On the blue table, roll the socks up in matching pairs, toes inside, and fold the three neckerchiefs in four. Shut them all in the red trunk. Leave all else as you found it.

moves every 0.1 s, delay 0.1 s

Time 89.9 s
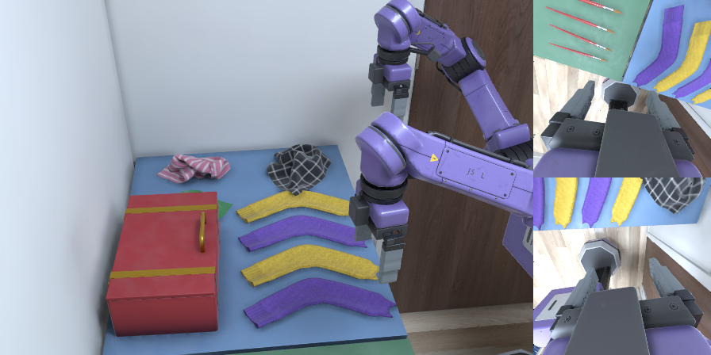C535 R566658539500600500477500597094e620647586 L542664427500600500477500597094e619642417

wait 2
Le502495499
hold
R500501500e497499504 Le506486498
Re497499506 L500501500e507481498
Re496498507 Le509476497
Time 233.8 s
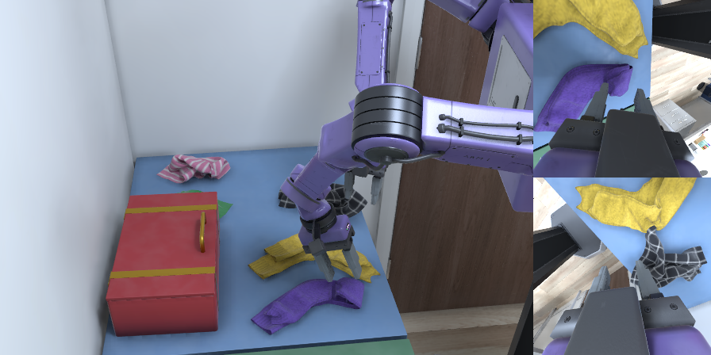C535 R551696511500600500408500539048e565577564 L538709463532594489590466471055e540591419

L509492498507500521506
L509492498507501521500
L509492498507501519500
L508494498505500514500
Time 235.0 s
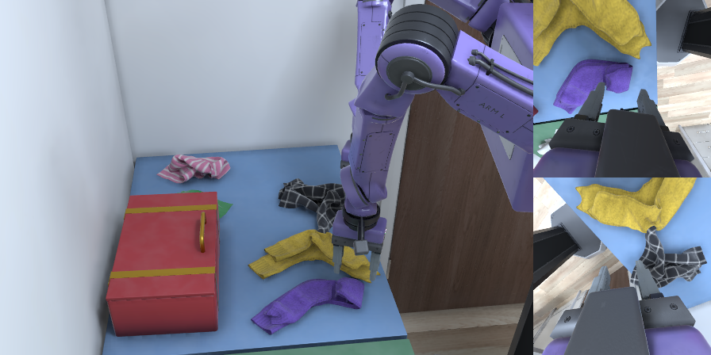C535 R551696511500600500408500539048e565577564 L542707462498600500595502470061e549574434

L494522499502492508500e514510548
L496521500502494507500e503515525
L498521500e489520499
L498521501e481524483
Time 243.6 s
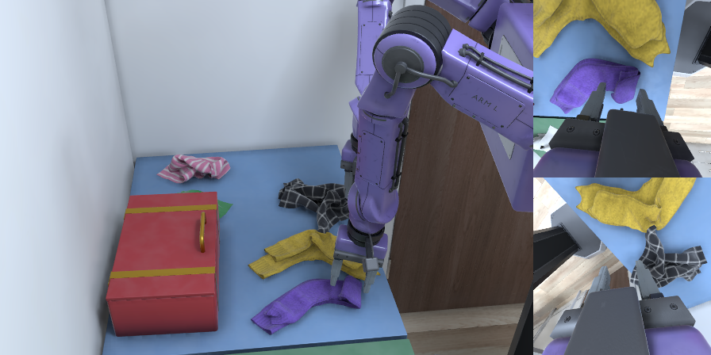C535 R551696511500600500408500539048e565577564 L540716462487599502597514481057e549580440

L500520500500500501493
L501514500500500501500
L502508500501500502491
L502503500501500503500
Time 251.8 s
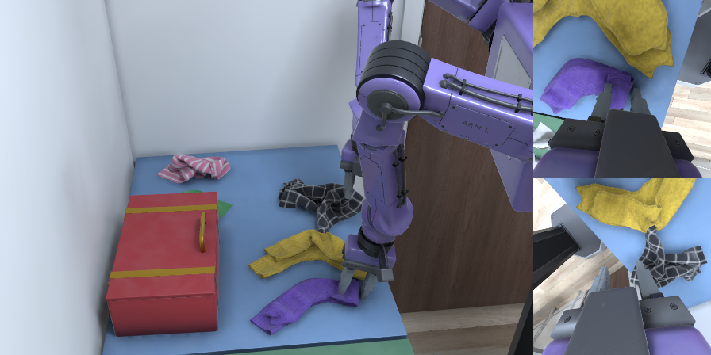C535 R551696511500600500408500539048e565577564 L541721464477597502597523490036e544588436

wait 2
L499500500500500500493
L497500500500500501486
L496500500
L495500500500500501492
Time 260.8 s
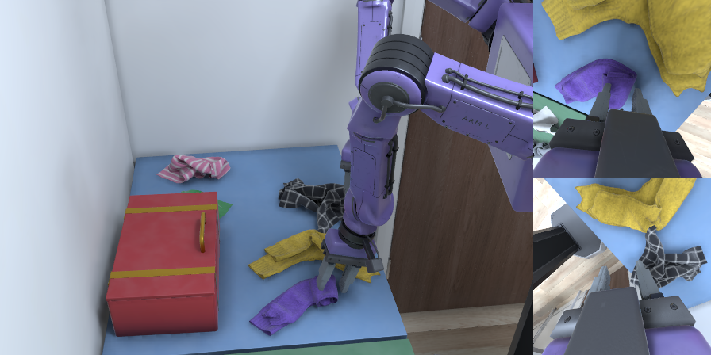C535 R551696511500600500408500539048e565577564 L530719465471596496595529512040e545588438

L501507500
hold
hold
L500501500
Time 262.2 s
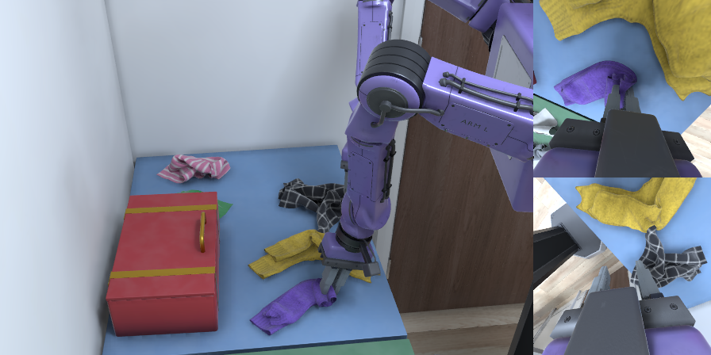C535 R551696511500600500408500539048e565577564 L528720465473596496596527512012e545588438

L495499500502500490500
L495498500502500490500e498499492
Le498500493
hold
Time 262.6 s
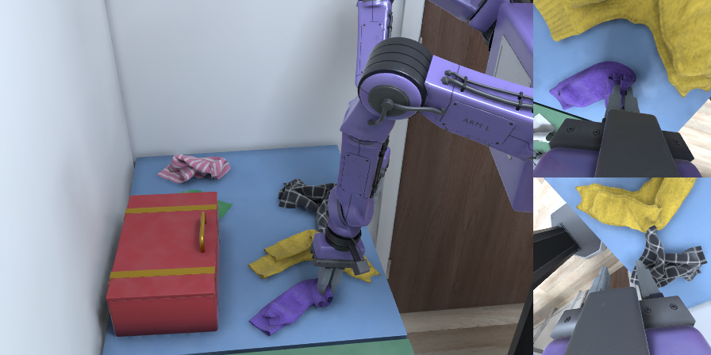C535 R551696511500600500408500539048e565577564 L527720464483598497598518512009e544588436

hold
hold
hold
hold
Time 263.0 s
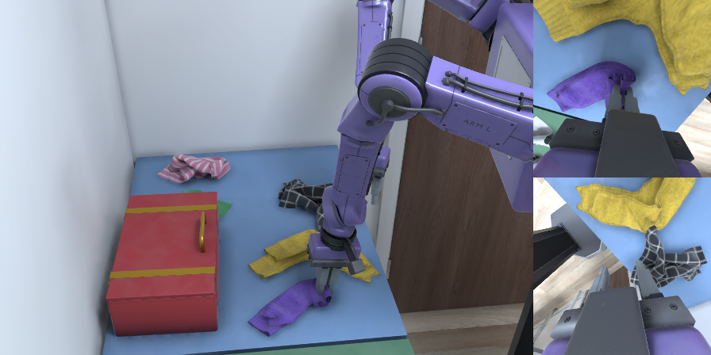C535 R551696511500600500408500539048e565577564 L527719464486599498598514512009e544587435

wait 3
L499497500501498495500
L498493500502496491500
L496490499503494487500
L496489498503493485500
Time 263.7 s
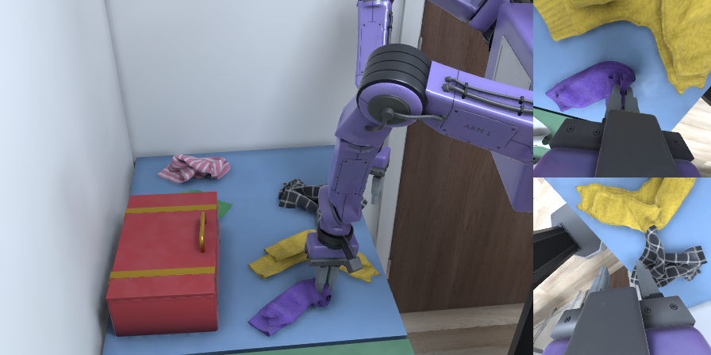C535 R551696511500600500408500539048e565577564 L526718465493600499598507516009e542589428

L496488498503493485500
L497488498503493485500
L494489498504491484500
L491491497505490483500
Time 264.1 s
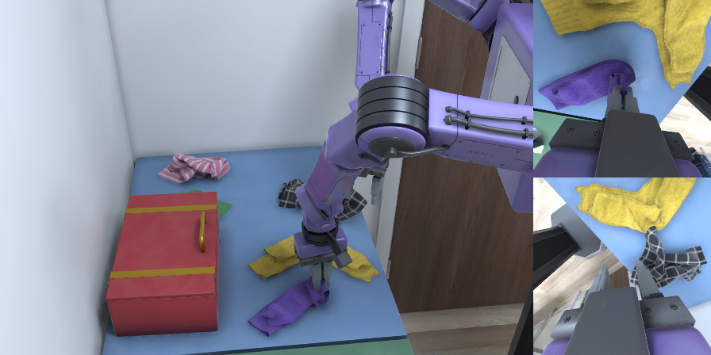C535 R551696511500600500408500539048e565577564 L525714464509600502597491524009e540593415

L488492495506489482500
L487493494506489482500
L487492494507489482500
L487493495507489482500
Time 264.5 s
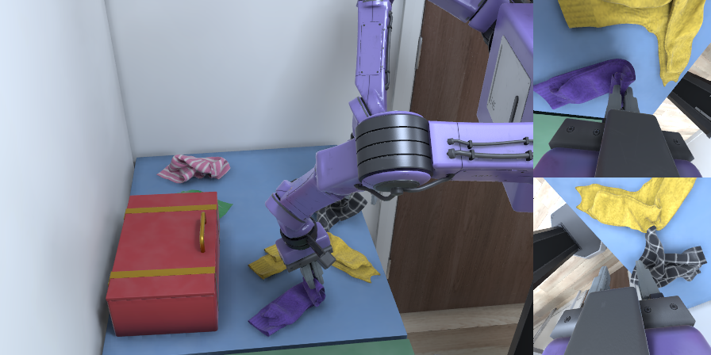C535 R551696511500600500408500539048e565577564 L521712462525596510591473533009e539599407

L487497494507488483500
L488502493508488484500
L488505492508488485500
L488507491509488486500
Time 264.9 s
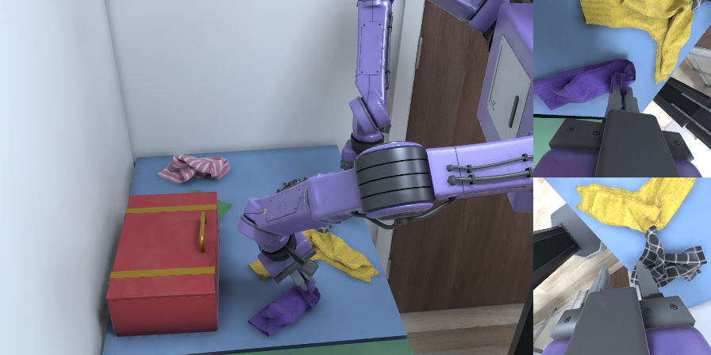C535 R551696511500600500408500539048e565577564 L517711460542588523577452541009e540610402

L487507491509489486500
L488507492508489487500
L491505494506492490500
hold
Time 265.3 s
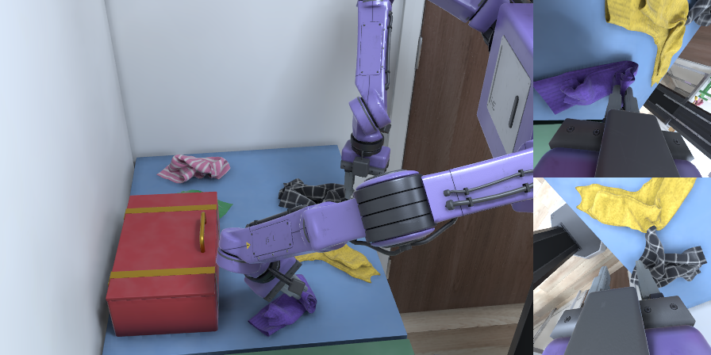C535 R551696511500600500408500539048e565577564 L513713458551578536564438545009e541619401

hold
hold
hold
hold
hold
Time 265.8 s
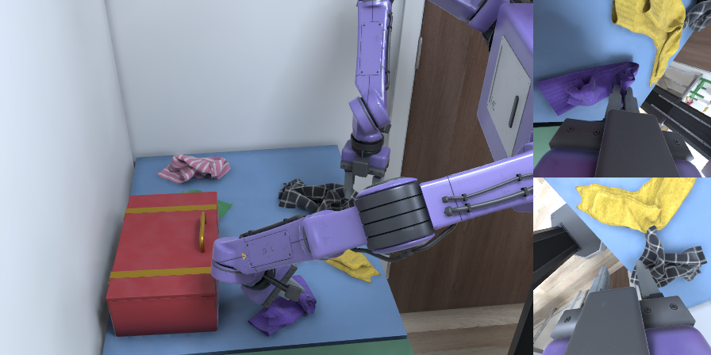C535 R551696511500600500408500539048e565577564 L513714457552577538562436545009e541621402

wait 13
L498502498499500501500
L496503497498500503500
L494505496497500504500
L493505495496500506507
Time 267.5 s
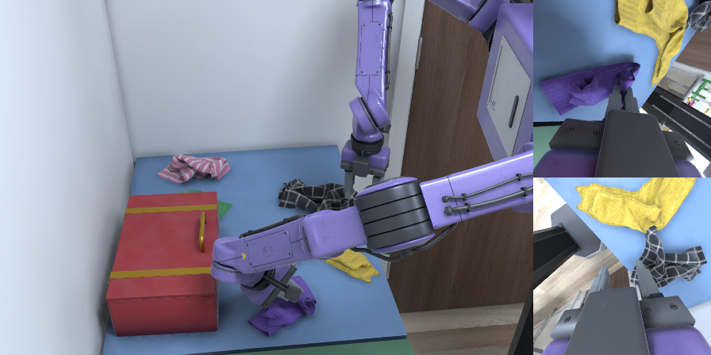C535 R551696511500600500408500539048e565577564 L512715457550578537564438546009e541620402

L493504495494500508500
L493502495491500511509
L493501495490500514500
L493500494489500515508e499476495
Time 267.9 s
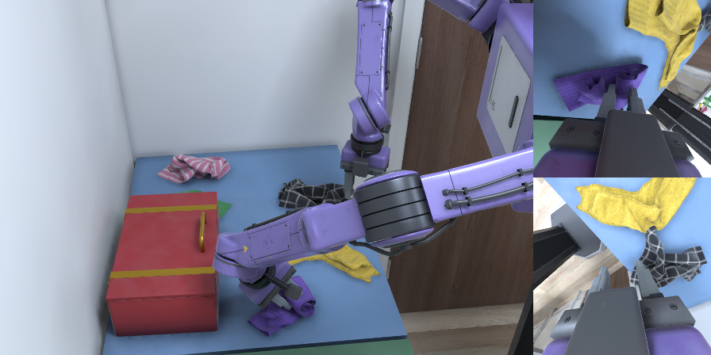C535 R551696511500600500408500539048e565577564 L509716455541586530570449550025e540616401

L491500493489500516500e498476499
L489500492489500515508
L487501491489500515500
L487500491489500515500
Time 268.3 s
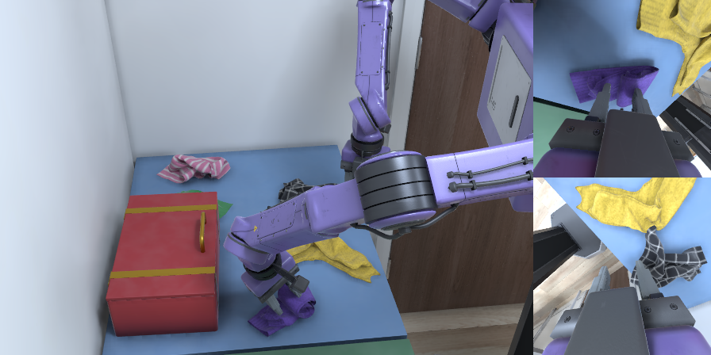C535 R551696511500600500408500539048e565577564 L507716453528594520576465555041e540610401

L490494493490500514500
L494487496491500513500
L497481498492500511500
L500480500492500511500
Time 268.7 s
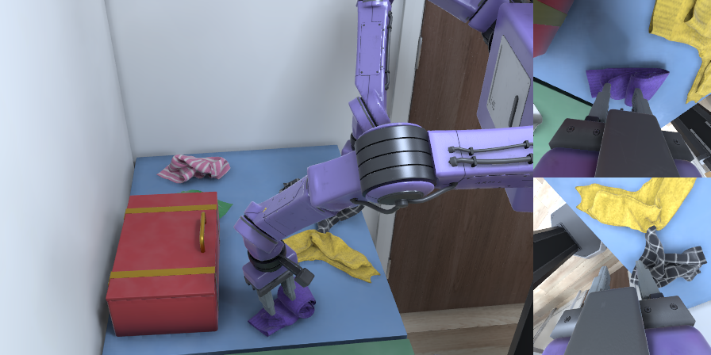C535 R551696511500600500408500539048e565577564 L504713451512599509580485558041e540599405

L506484504491499511500
L513488509491498512500
L519492513490497512500e508466545
L521493515490497513500e512467554
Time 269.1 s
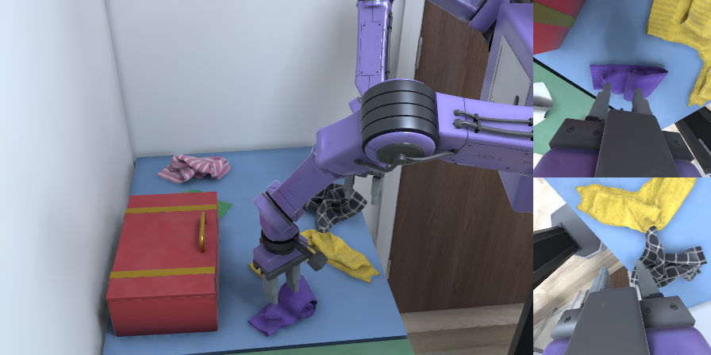C535 R551696511500600500408500539048e565577564 L506709453499600499580501560041e541588415

L522494515489497513500e517470562
L520494514490497513500
L515495509493498509500
hold
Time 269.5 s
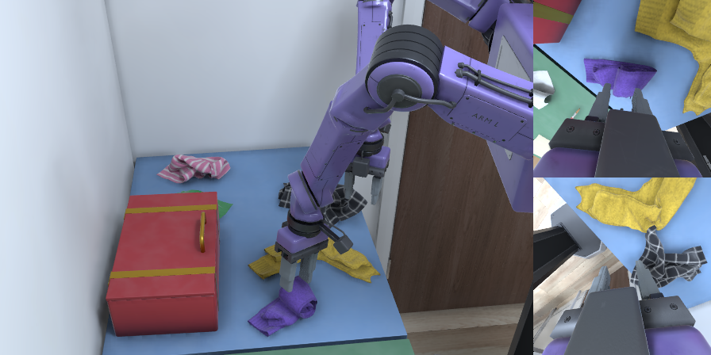C535 R551696511500600500408500539048e565577564 L512707457486598489577517561041e545581429

L503499501
hold
hold
hold
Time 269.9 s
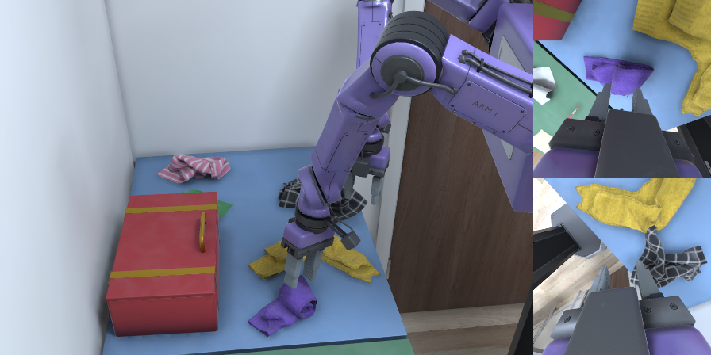C535 R551696511500600500408500539048e565577564 L513707458484598487576521561041e548578436

L504506502498503503503
L508513504496507505500e507506527
L511519505495510507500e510510536
L511520506495510507500e510513535
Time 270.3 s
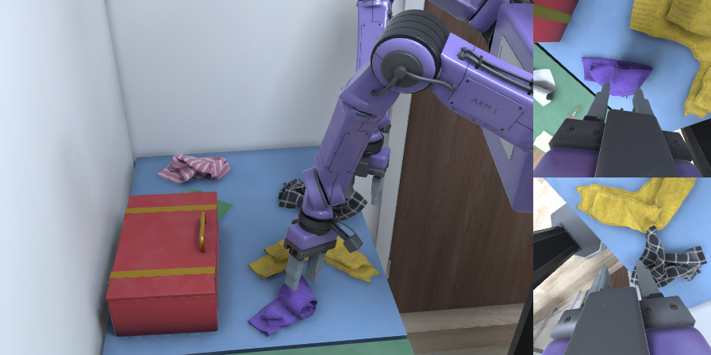C535 R551696511500600500408500539048e565577564 L515710459479597485578526556044e550580442

L508515504
L505509503498504503500
hold
hold
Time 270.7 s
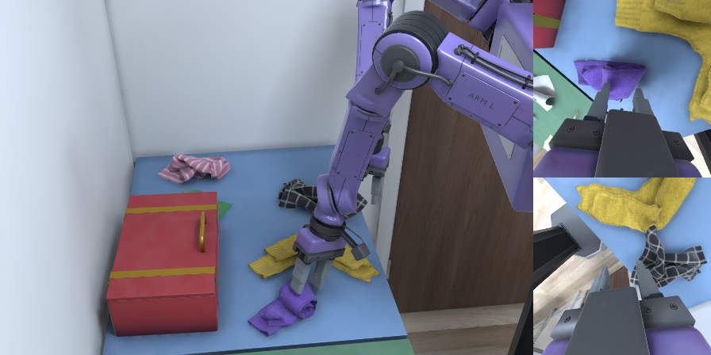C535 R551696511500600500408500539048e565577564 L517714460474595483581531551044e552582449

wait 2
L500501500
L500503500e497503497
L500505500e496505496
L500507500e495507496
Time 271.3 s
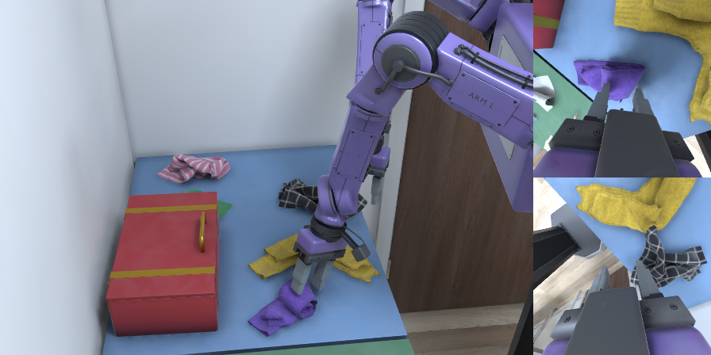C535 R551696511500600500408500539048e565577564 L517714460474595483581531550044e551583449

L500508500e495508496
L500508500e495508496
L500508500e495508496
L500508500e495508496
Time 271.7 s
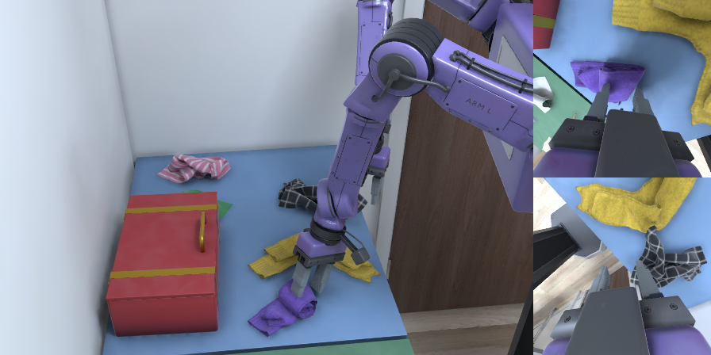C535 R551696511500600500408500539048e565577564 L517717460474595483581531550044e550586447

L500507500e495508496
L500507500e495508495
L500508500e495508495
Le496506496
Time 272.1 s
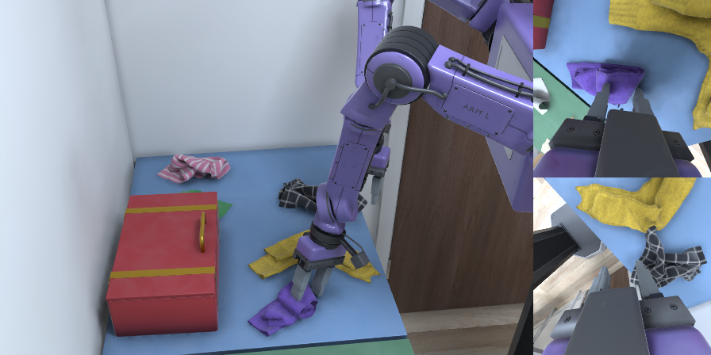C535 R551696511500600500408500539048e565577564 L517719460474595483581531550044e548588446

L500504500
hold
hold
hold
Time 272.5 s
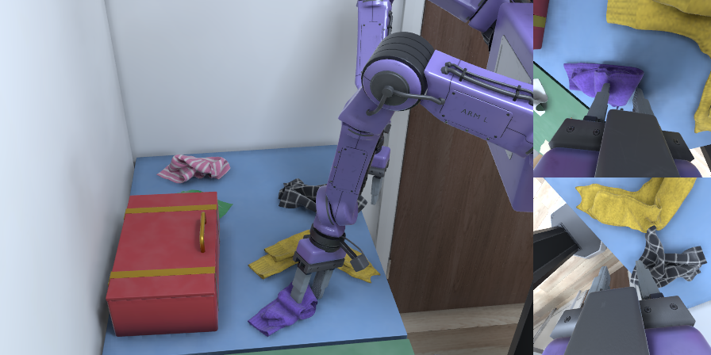C535 R551696511500600500408500539048e565577564 L517720460474595483581531550044e547589445

hold
L499500499500500501493e498501496
L497499498499500501485e498501496
L496499497499500502500e497502494
L495499497499500502490e496502492
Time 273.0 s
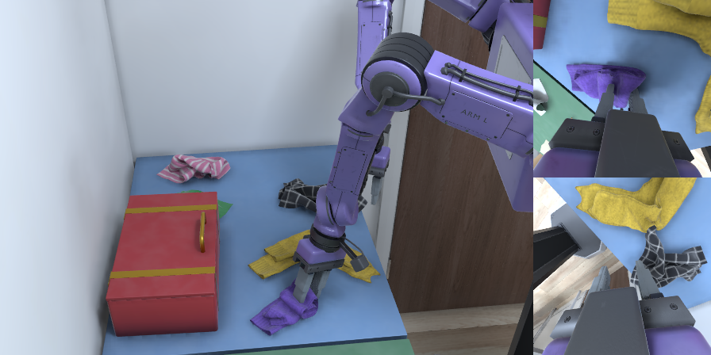C535 R551696511500600500408500539048e565577564 L517720460473595483580532550029e547589445

L495499497501500499490
L495499497503500494495
L495499497505500491500
L496499497506500490493
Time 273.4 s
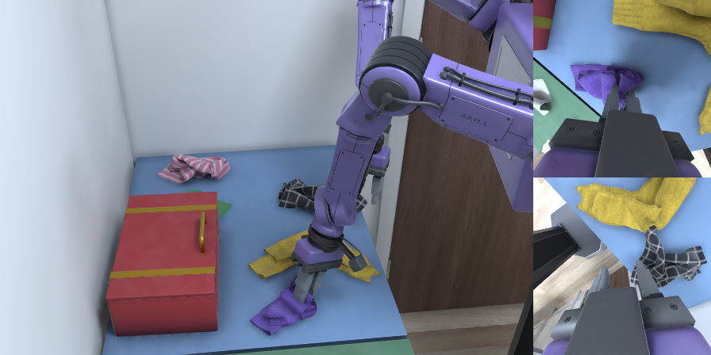C535 R551696511500600500408500539048e565577564 L516720459473595483580532550015e545589441

L496499496507500489500
L496499497507500490500
L497499497505500492500
hold
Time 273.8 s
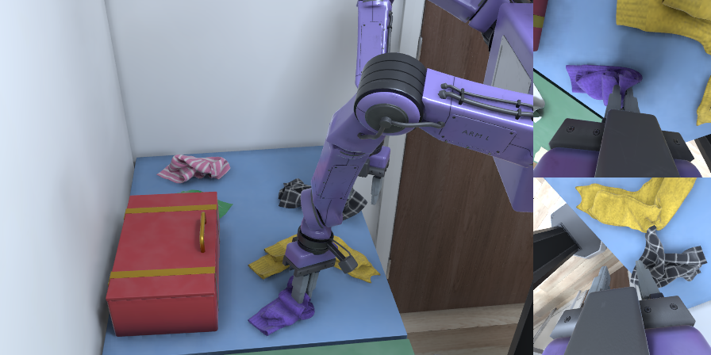C535 R551696511500600500408500539048e565577564 L514719458485599491583517552010e541592426

hold
hold
hold
hold
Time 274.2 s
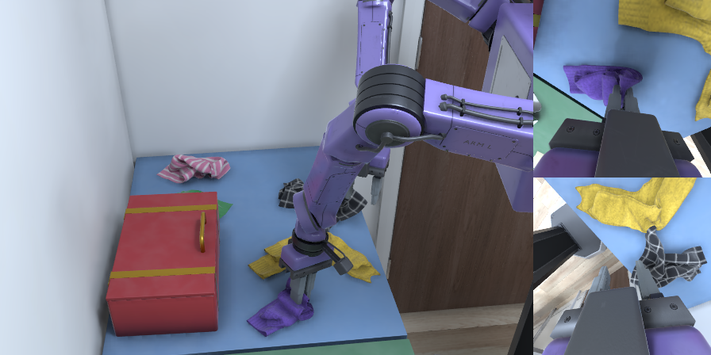C535 R551696511500600500408500539048e565577564 L514719458488599492584514552010e541592425

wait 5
L500500500
L503496502502499498500
L506492505503497496500
L509488507504496494500
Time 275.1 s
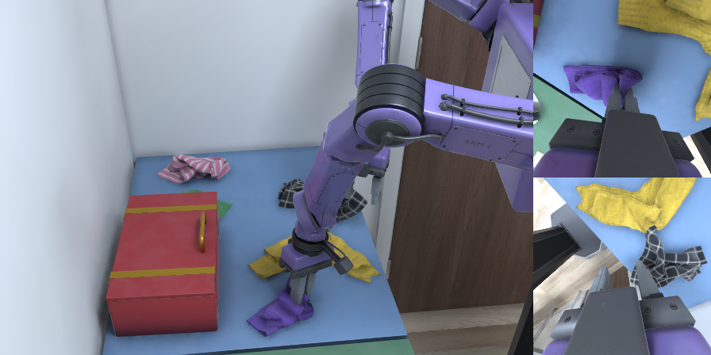C535 R551696511500600500408500539048e565577564 L514718458489599493584513553010e541592423

L511486508504495493500
L510487507506496491500
L509489506508496489500
L507490505510497487500
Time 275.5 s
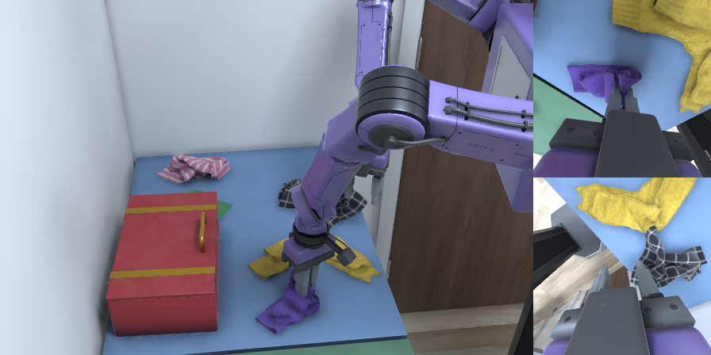C535 R551696511500600500408500539048e565577564 L517714461497600498582504557009e540591417

L505491504511497486500
L501492500510497486500
L496494495510497486503
L492494492510497487500
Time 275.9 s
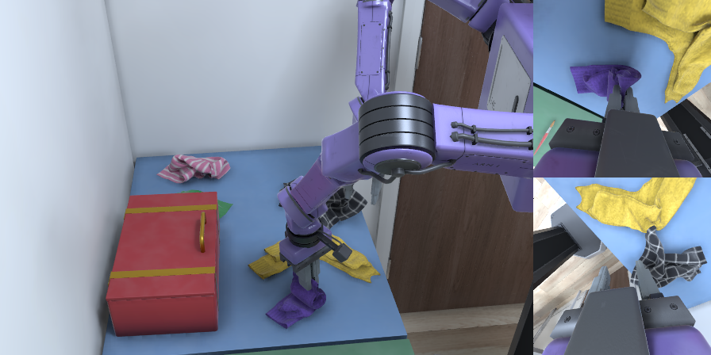C535 R551696511500600500408500539048e565577564 L519711461512599509579485560009e540596405

L492496492508498490496
L495498495
L498499498502499498500
hold
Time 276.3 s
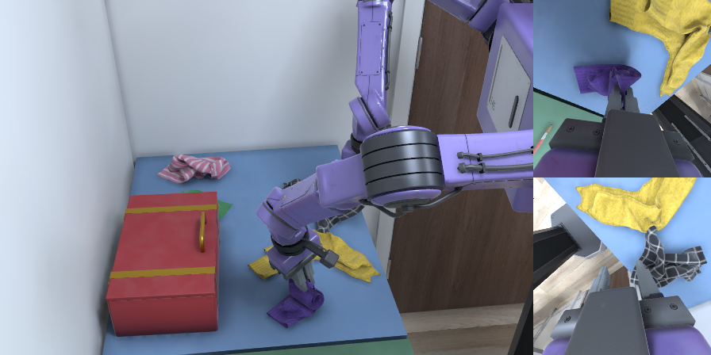C535 R551696511500600500408500539048e565577564 L516710459522596517575472560009e541601399

hold
hold
hold
hold
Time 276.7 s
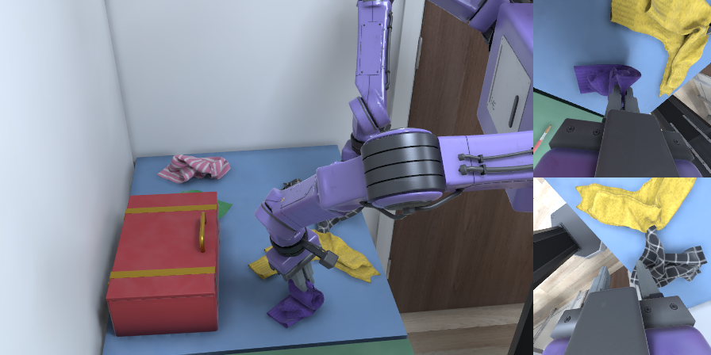C535 R551696511500600500408500539048e565577564 L516710459522596517575472560009e541601399

hold
hold
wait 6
L497499497502499497497
L493499493505499494500
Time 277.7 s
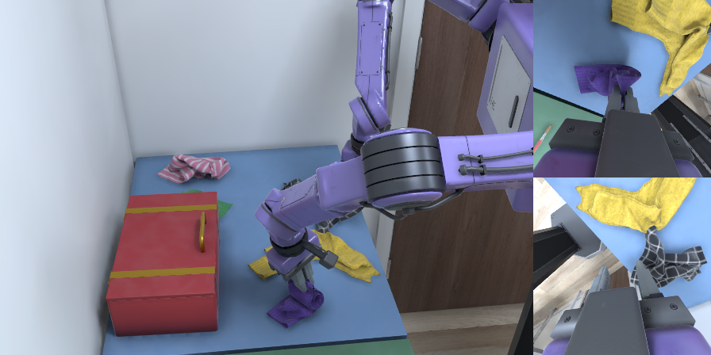C535 R551696511500600500408500539048e565577564 L516710459522596517575472560009e541601399

L489498490507498491500
L488499488508498491500
L488501488508498491500
L489504488509498491500
